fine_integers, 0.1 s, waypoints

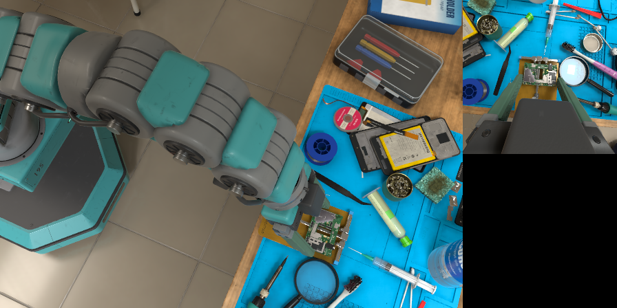R 764 -6 32, 47 2 -88, 3 -100 0, 66. Camera 695 -180 683, -13 33 -93, 92 39 1
76436,-578,3185,-30381,-413,-7585,6630

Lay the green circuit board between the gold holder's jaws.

76712,-472,3084,-30385,-415,-7584,6359
